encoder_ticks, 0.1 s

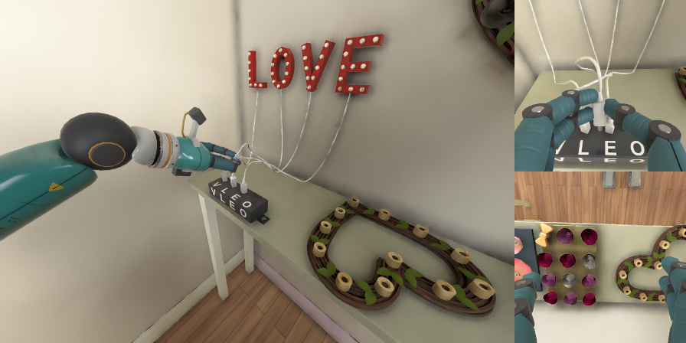R joints 79 64 -58 116 94 -96 -21, 396 -190 241, 0 0 -100, 0 100 0, 126, tips 0 -75 146, 12 74 147, -12 74 147. L joints -10 28 5 133 -163 50 -81, 429 335 136, 90 -3 -43, -8 -99 -9, 6, tips 0 11 144, 12 -10 145, -12 -12 146. Torso joints 487. Base. Head 39 29. Camera 179 57 311, 68 55 -48, 63 -78 0
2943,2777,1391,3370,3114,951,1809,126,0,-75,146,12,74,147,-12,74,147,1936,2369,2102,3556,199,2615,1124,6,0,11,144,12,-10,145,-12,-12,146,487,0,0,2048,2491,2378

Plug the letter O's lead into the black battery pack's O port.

2947,2779,1394,3374,3116,949,1812,126,0,-75,146,12,74,147,-12,74,147,1917,2222,2119,3545,190,2543,979,0,0,-12,132,12,7,137,-12,6,137,486,0,0,2048,2490,2378
